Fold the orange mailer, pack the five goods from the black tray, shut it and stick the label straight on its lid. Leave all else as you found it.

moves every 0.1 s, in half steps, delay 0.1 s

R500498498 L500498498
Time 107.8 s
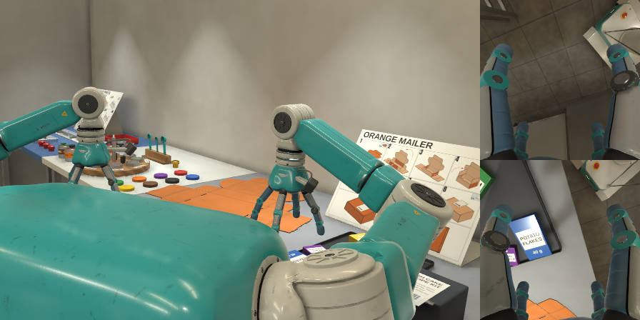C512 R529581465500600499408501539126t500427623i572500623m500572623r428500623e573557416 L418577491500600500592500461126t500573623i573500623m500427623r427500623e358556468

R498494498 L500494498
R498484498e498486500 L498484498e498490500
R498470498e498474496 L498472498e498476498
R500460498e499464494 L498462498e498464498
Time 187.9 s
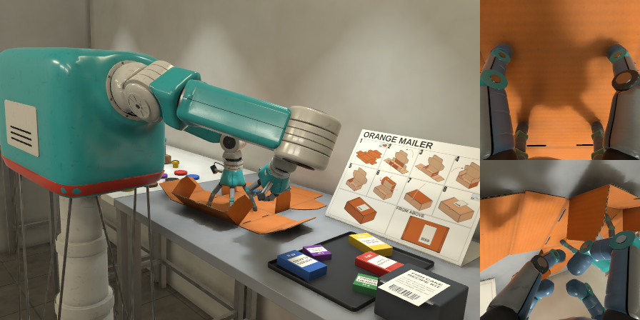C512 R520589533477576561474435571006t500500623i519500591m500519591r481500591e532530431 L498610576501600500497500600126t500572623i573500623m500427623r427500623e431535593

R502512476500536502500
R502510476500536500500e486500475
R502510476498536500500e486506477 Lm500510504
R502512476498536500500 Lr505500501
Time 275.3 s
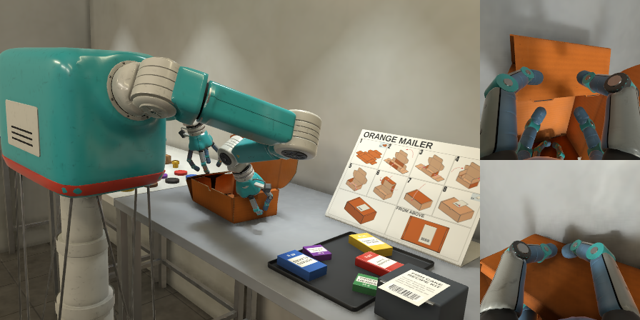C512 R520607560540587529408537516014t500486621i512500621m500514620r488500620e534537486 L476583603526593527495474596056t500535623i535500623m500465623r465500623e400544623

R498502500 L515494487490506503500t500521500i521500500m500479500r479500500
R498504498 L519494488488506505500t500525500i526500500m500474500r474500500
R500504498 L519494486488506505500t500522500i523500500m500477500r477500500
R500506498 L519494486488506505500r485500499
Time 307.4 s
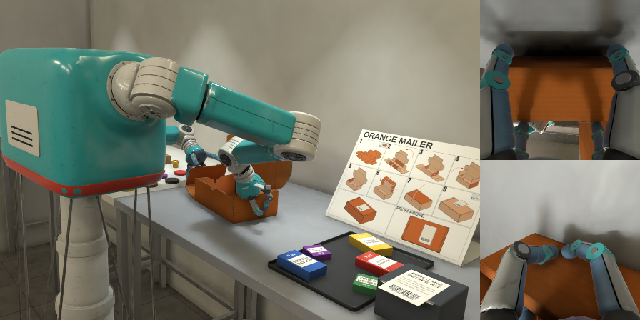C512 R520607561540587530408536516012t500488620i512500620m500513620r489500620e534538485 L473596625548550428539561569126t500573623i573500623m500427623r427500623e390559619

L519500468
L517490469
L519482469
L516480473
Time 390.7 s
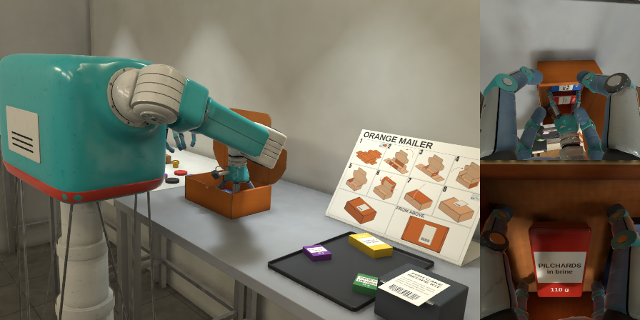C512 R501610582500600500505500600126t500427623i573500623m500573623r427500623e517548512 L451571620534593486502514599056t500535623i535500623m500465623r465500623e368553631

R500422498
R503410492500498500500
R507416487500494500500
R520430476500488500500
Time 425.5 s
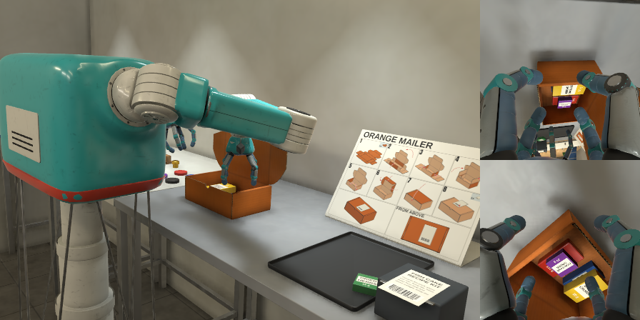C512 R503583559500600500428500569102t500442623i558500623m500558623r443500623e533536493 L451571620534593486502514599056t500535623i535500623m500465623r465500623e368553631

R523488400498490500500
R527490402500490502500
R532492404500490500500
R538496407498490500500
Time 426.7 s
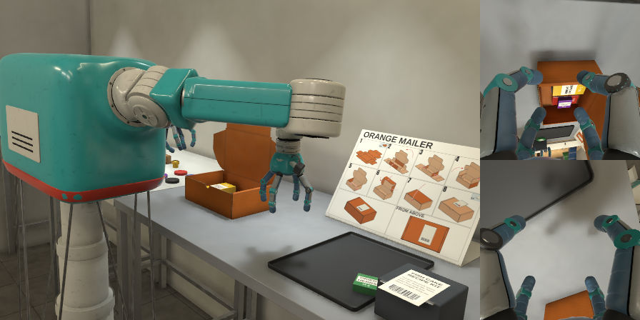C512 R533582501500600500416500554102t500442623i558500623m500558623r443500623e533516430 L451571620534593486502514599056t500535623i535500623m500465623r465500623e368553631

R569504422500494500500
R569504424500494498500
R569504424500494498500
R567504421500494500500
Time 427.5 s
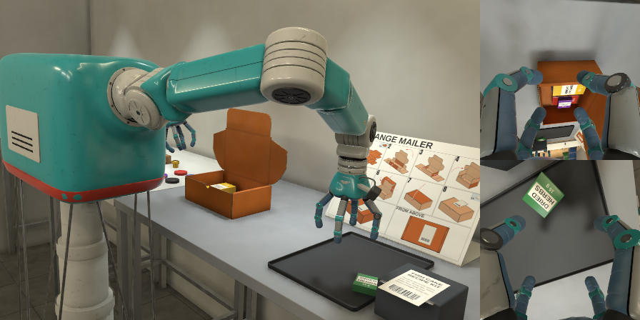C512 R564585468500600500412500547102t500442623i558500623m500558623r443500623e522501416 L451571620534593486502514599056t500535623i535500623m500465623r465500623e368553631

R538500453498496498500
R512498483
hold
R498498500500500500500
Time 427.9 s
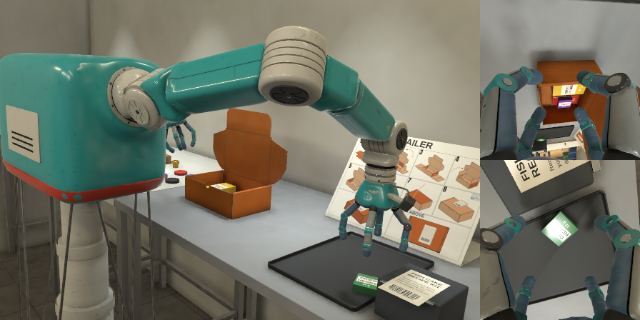C512 R573586458500600500410500544102t500442623i558500623m500558623r443500623e522501416 L451571620534593486502514599056t500535623i535500623m500465623r465500623e368553631

hold
R500500500500498500500t500504501i496500500m500495500r504500500
R498510502500484500500t500512501i488500500m500488500r511500500
R498524504500468500500i488500500m500488500r511500500
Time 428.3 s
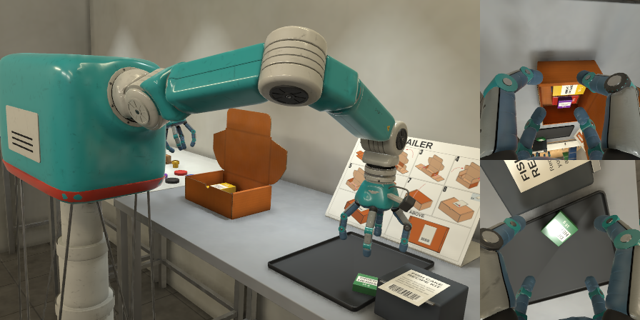C512 R573586458500600500410500544101t500443623i557500623m500557623r443500623e522501416 L451571620534593486502514599056t500535623i535500623m500465623r465500623e368553631

R498532504500462500500t500508500i488500500m500488500r511500500
R498530502500464500500t500504500i489500500m500489500r512500500
R498530502500470500500t500503500i495500500m500495500r505500500
R498530502502478500500t500505500i495500500m500495500r505500500
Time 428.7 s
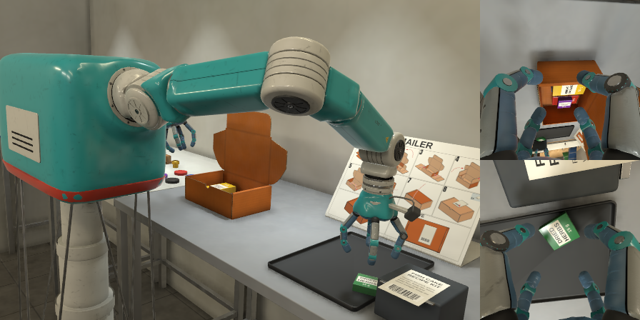C512 R572592458500600500402500520075t500454624i543500623m500543623r456500623e524505416 L451571620534593486502514599056t500535623i535500623m500465623r465500623e368553631

R498532500502488500500i497500500r503500500e507514507
R500532498t500505500
R502530498t500504499i495500499m500495499r506500499
R500530496t500513497i481500495m500481495r519500495
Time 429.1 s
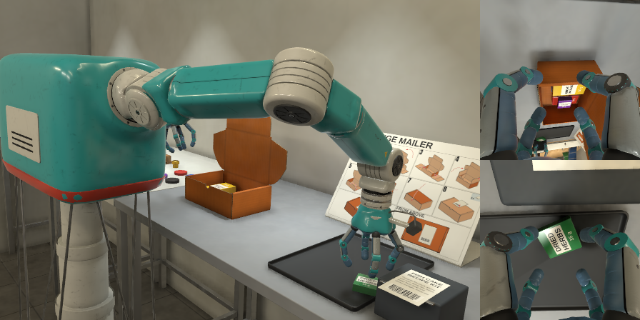C512 R572600459499600500400499509066t500459624i539500623m500539623r461500623e525509418 L451571620534593486502514599056t500535623i535500623m500465623r465500623e368553631

R500524498t500502500i500500501m500500501r501500500
R498520500i504500501m500504501r496500501
R498516500t500495501
R500514498
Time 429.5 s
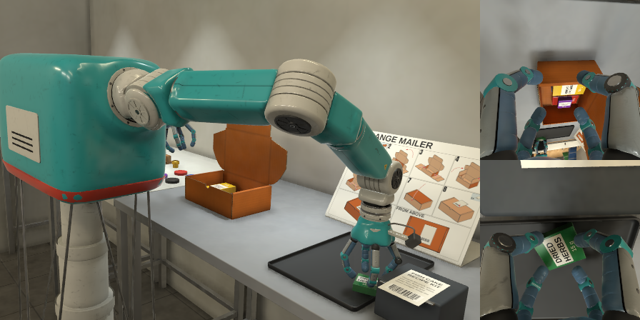C512 R572606459499600500400499509055t500465623i533500623m500533623r467500623e526513418 L451571620534593486502514599056t500535623i535500623m500465623r465500623e368553631

R500514498i502500500
R500514498
Rr499500500
R498500498
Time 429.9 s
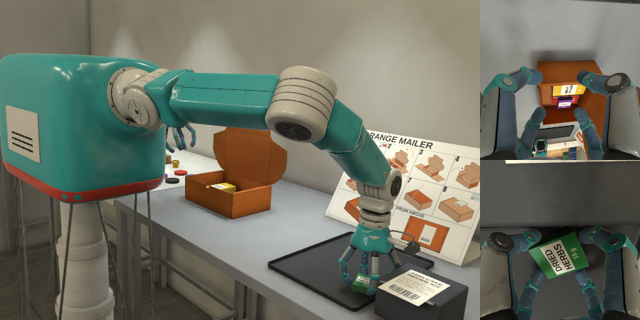C512 R572609458499600500400499509061t500462623i537500623m500537623r463500623e527515419 L451571620534593486502514599056t500535623i535500623m500465623r465500623e368553631

R498498498
hold
Rt500504500i496500500m500496500r504500500
Rt500512500i488500500m500488500r512500500
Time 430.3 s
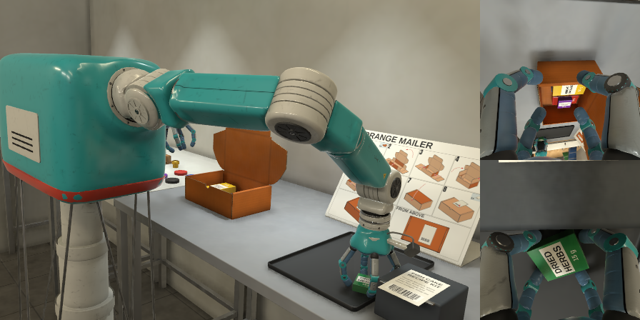C512 R572610458500600500400500509061t500463623i537500623m500537623r463500623e527516419 L451571620534593486502514599056t500535623i535500623m500465623r465500623e368553631

Ri488500500r512500500
Rt500501499i496500499m500497499r505500499
Rt500513494i477500490m500479491r524500490
Rt500526486i461500477m500463478r540500477
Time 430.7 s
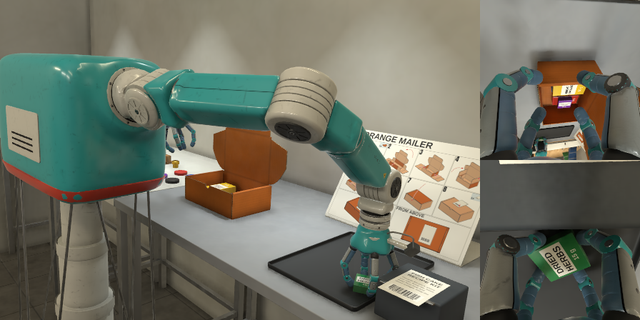C512 R572610458500600500400500510049t500469623i533500624m500532623r467500624e527515419 L451571620534593486502514599056t500535623i535500623m500465623r465500623e368553631

Rt500531482i455500469m500458471r545500469
Ri456500470m500460473
Ri457500471m500461475r543500471
Rr542500472
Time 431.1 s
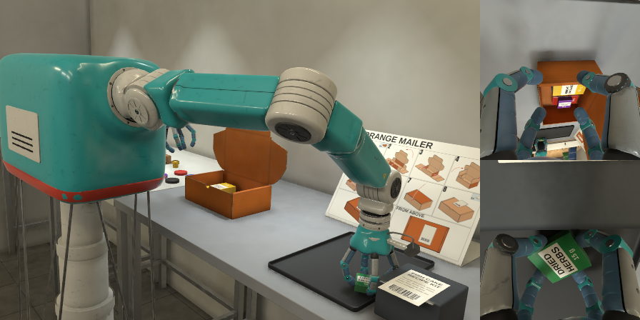C512 R572610458499600500400499509043t500471621i531500622m500528621r470500622e527516419 L451571620534593486502514599056t500535623i535500623m500465623r465500623e368553631

hold
hold
hold
hold
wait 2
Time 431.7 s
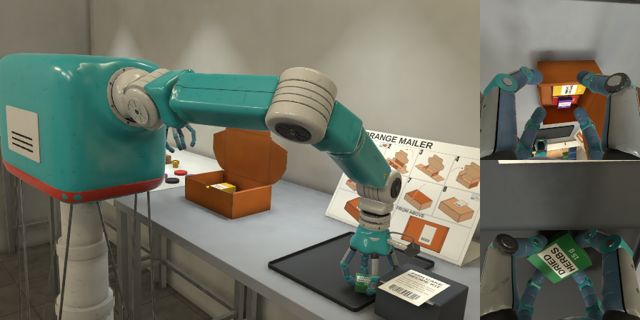C512 R572610458499600500400499509043t500472621i531500622m500528621r470500622e527516419 L451571620534593486502514599056t500535623i535500623m500465623r465500623e368553631

R500496500
R500486500
R498474500
R496458502
R494448505
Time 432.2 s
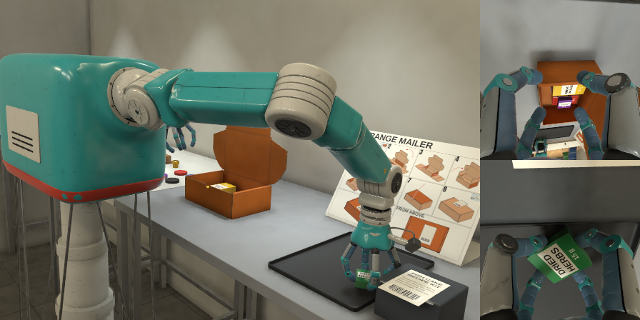C512 R572606458499600500400499510043t500472621i531500622m500528621r470500622e526514419 L451571620534593486502514599056t500535623i535500623m500465623r465500623e368553631

R494440505
R494442505
R496462504
hold
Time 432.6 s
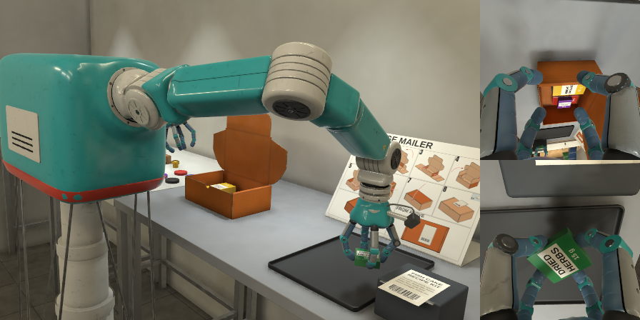C512 R571595460500600500400500510043t500472621i531500622m500528621r470500622e524507417 L451571620534593486502514599056t500535623i535500623m500465623r465500623e368553631

hold
hold
R471490532500504500500
R446482568500508500500
R437478581500508500500
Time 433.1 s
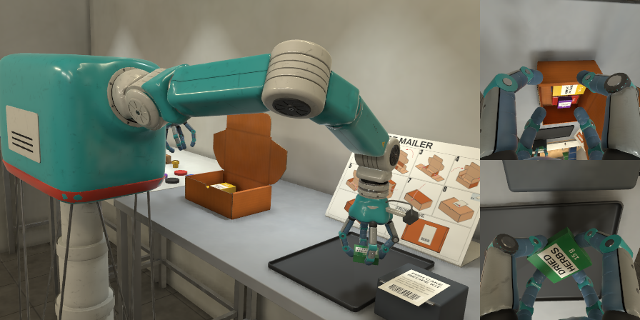C512 R569594462499600500401499511043t500472621i531500622m500528621r470500622e524506417 L451571620534593486502514599056t500535623i535500623m500465623r465500623e368553631

R437480581500510500500
R437482581500510500500
R437482581500510500500
R437480581500510500500t500528484i457499471m501461475r542499472
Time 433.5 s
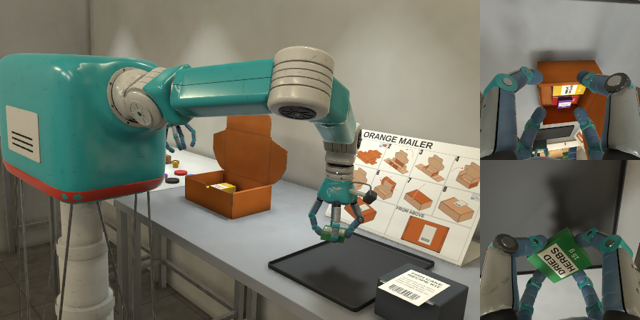C512 R556590480500600500402500518043t500472621i531500622m500528621r470500622e527508420 L451571620534593486502514599056t500535623i535500623m500465623r465500623e368553631

R437480579500510502500i457499471m501461475r542499472
R437482579500508502500i457499471m501461475r542499472e528532549
R437482581502508500500i457499471m501461475r542499472
R437480581502510500500i457499471m501461475r542499472
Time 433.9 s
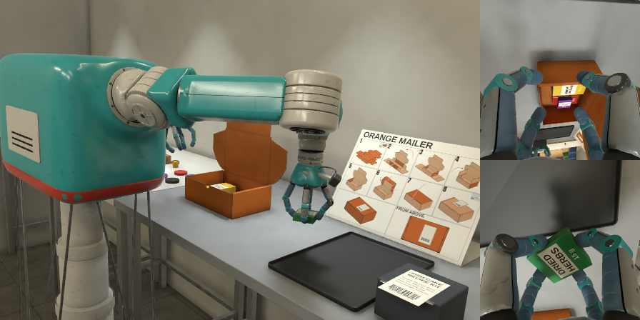C512 R542586498499600500403500524043t500471621i531500622m500528621r470500622e532515428 L451571620534593486502514599056t500535623i535500623m500465623r465500623e368553631

R437480579500510500500i457499471m501461475r542499472
R437482581500510500500i457499471m501461475r542499472
R439482581500510500500i457498471m501461475r542498472
R441484581500510502500i457498471m501461475r542498472
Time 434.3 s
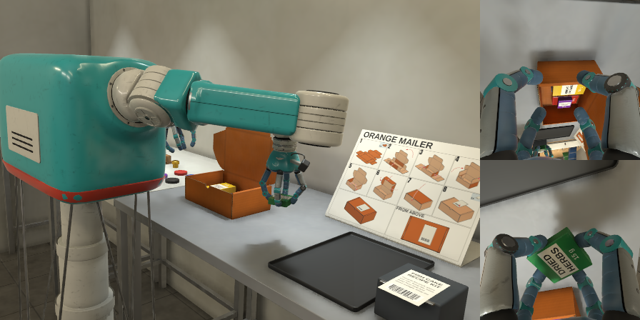C512 R529583515500600500405500531043t500471621i531500622m500528621r470500622e538524444 L451571620534593486502514599056t500535623i535500623m500465623r465500623e368553631

R445486584500510502500i457498471m501461475r542498472
R448492586500512500500i457498471m501461475r542498472
R454496588502512500500i457498471m501461475r542498472
R460500593502512500500i457498471m501461475r542498472
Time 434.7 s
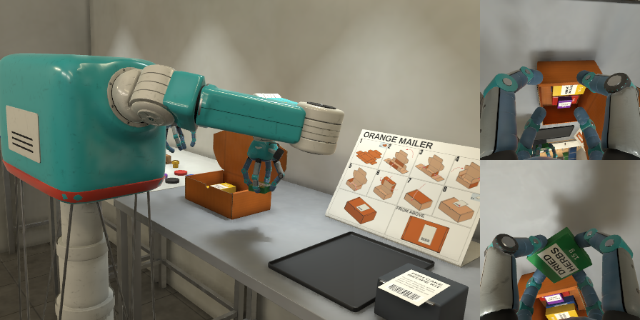C512 R517580534500600500408500539043t500471621i531500622m500528621r470500622e540530465 L451571620534593486502514599056t500535623i535500623m500465623r465500623e368553631

R466504595500512500500i457498471m501461475r542498472
R470506596500514500500i457498471m501461475r542498472
R469508598502514500500i457498471m501461475r542498472
R471508598502514500500i457498471m501461475r542498472
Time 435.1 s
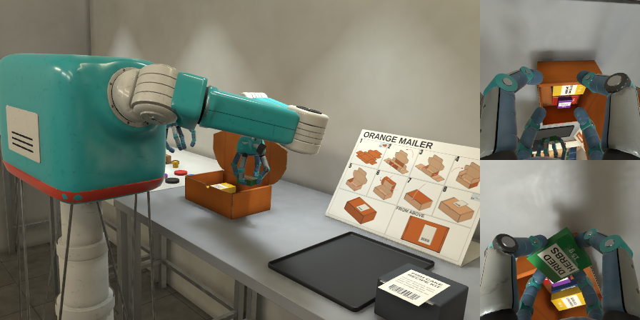C512 R509582554499600499412500547043t500471621i531500622m500528621r470500622e536534487 L451571620534593486502514599056t500535623i535500623m500465623r465500623e368553631

R471510598500514500500i457498471m501461475r542498472
R471510598502514498500i457498471m501461475r542498472
R472508590502512498500i457498471m501461475r542498472
R483504555502508500500i457498471m501461475r542498472
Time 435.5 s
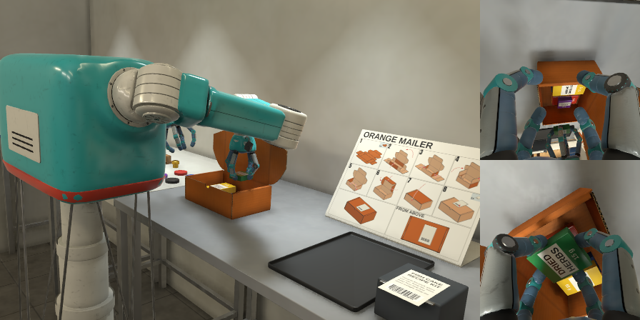C512 R503585576500600500417500556043t500471621i531500622m500528621r470500622e526535507 L451571620534593486502514599056t500535623i535500623m500465623r465500623e368553631

Ri457498471m501461475r542498472
Ri457498471m501461475r542498472
Ri457498471m501461475r542498472
Ri457498471m501461475r542498472
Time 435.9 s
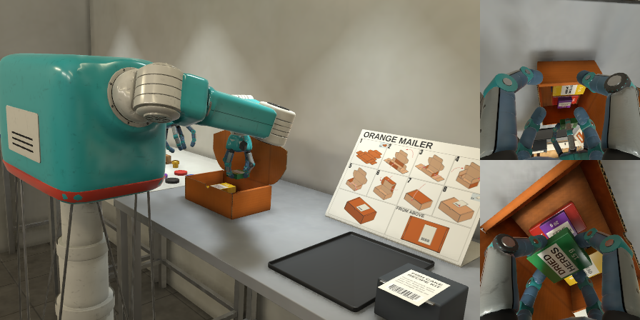C512 R502585583499600500419499559043t500471621i531500622m500528621r470500622e522535513 L451571620534593486502514599056t500535623i535500623m500465623r465500623e368553631

Ri457498471m501461475r542498472
R498512498i457498471m501461475r542498472
R500540498i457498471m501461475r542498472
R500554498i457498471m501461475r542498472
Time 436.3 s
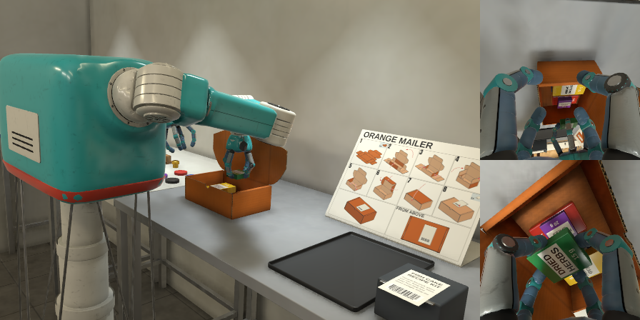C512 R501586583500600501419499559043t500471621i531500622m500528621r470500622e522535513 L451571620534593486502514599056t500535623i535500623m500465623r465500623e368553631

R500548498i457498471m501461475r542498472
R498536498i457498471m501461475r542498472
R498526500i457498471m501461476r542498472
R498516500i457498471m501461476r542498472
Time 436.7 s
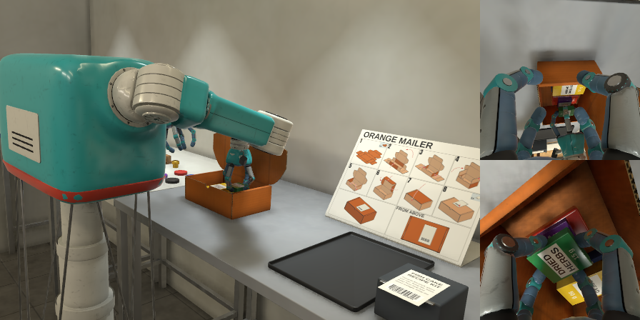C512 R502597583499600500419499559043t500471621i531500622m500528621r470500622e520541513 L451571620534593486502514599056t500535623i535500623m500465623r465500623e368553631

Ri457498471m501461476r542498472
Ri457498471m501461475r542498472
Rt500529484i457498471m501461475r542497472
Ri457498471m501461475r542497472
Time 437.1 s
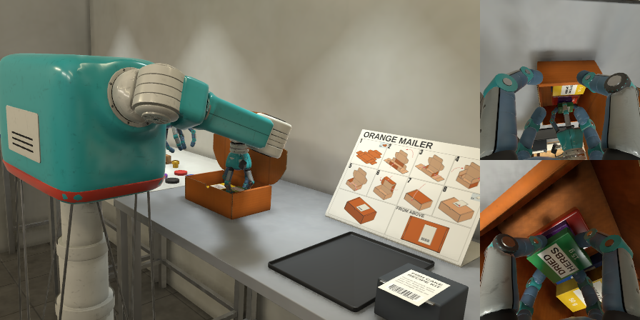C512 R502600583499600500419499559043t500471621i531500622m500528621r470500622e520542513 L451571620534593486502514599056t500535623i535500623m500465623r465500623e368553631

Ri457498471m501461475r542497472
Rt500523490i465498481m501468484r535498482 Lt500502500i502500500m500498500r498500500
Rt500508497i486499496m500488496r513499496
Rt500499500i501500500m500501500r499500500
Rt500498500i502500500m500502500r498500500
Rt500497500i502500500m500502500r498500500
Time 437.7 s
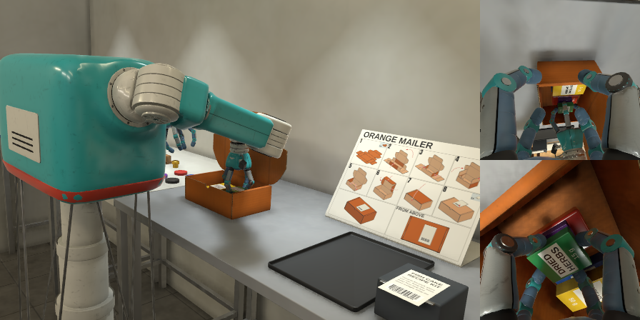C512 R502600583499600500419499559047t500469622i533500622m500530622r467500623e520542513 L451571620534593486502514599060t500537623i537500623m500464623r463500623e368553631

Ri501500500m500501500r499500500
Rm500501500
hold
hold
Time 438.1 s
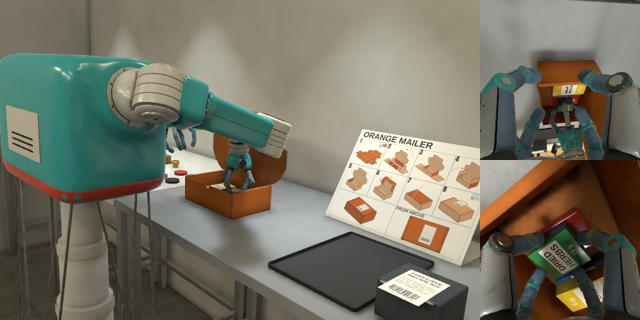C512 R502600583499600500419499559051t500467622i534500622m500532622r466500623e520542513 L451571620534593486502514599060t500537623i537500623m500463623r463500623e368553631

hold
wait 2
R498492498
R497462492498498500500
R493430487500496500500
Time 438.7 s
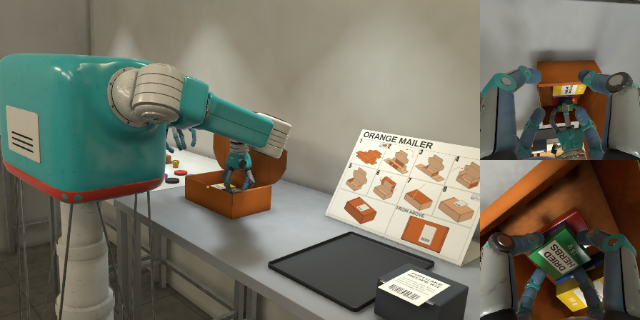C512 R501599583499600500419499559052t500467622i534500622m500532622r466500623e520542512 L451571620534593486502514599060t500537623i537500623m500463623r463500623e368553631

R495422484500490500500t500499500i501500500m500502500r499500500
R500430478500484500500t500498501m500503501r498500500e521462490
R508444475500476500500t500497501i502500500m500504501
R512454473500472500500i502500501
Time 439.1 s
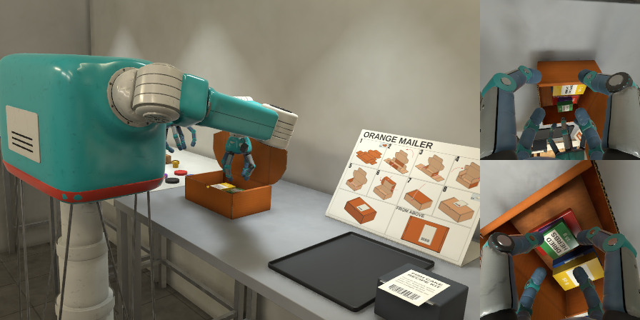C512 R501585580499600500415499553054t500466622i535500622m500533622r465500623e524535511 L451571620534593486502514599060t500537623i537500623m500463623r463500623e368553631

R515462469500468500500
R517464469500466498500
R517464469500464500500
R519462469500466500500t500499501r499500501 L504492500
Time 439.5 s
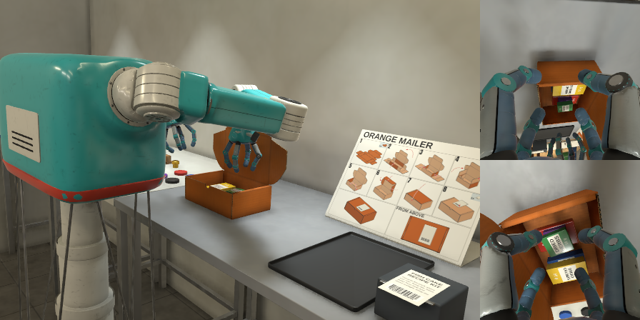C512 R505577574500600500405500532058t500464623i537500623m500536623r464500623e529530505 L451571620534593486502514599060t500537623i537500623m500463623r463500623e368553631

R526458472502470502500 L525468508501502510500
R536452475504476502500 L547444516504504520500e576420523
R548442476505484506500 L560434523506506523500e584390523
R554436479507492509500 L558436525504504520500e579392511
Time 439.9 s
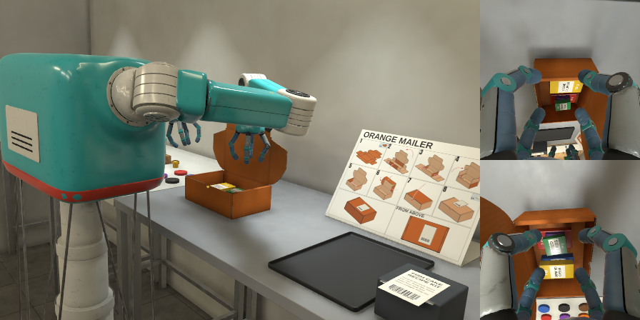C512 R510568568498600502401498510060t500463623i537500623m500536623r463500623e533525499 L457565622527595486503514599060t500537623i537500623m500463623r463500623e377545633

R557434487507496509500 L554444527502504518500e575410496
R560440497507498509500 L554452529503504514500e576430484
R561456509505500506500 L554464531503502512500
R556472521504500504500 L551476533503502508500
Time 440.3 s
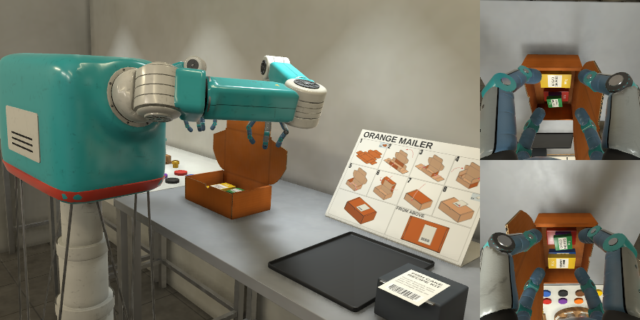C512 R523555566491599507401491505060t500463623i537500623m500536623r463500624e536520492 L469554628513598487505512599060t500537623i537500623m500463623r463500623e394525633

R551486533 L549486536504502504500
R545496536502500500500 L541494536502500502500
R528502525 L524498522
hold
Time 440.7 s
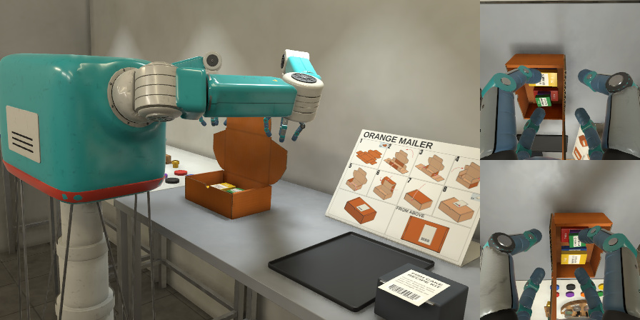C512 R535552572489599509401488505060t500463623i537500623m500536623r463500624e535517497 L479551636508599488505512599060t500537623i537500623m500463623r463500623e407517627

hold
L498496498
hold
hold
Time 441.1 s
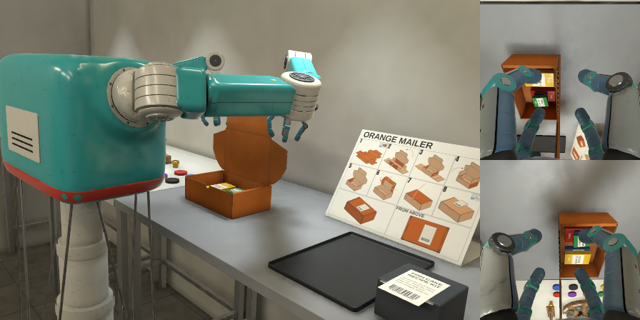C512 R536552573489599509401489505060t500463623i537500623m500536623r463500624e534517498 L480551637508599488505511599060t500537623i537500623m500463623r463500623e408517626

R496512502t500505500i495500500m500496500r505500500 L500514496t500496500i496500500m500504500r504500500
R492528501t500506500m500495500r506500500 L501530492502502500500t500495500m500505500r505500500
R492538503500500498500t500506500i494500500 L501538492i496500500
R494538503502500498500t500506500i494500500m500495500r506500500 L501536492500502498500t500495500i496500500m500505500r505500500
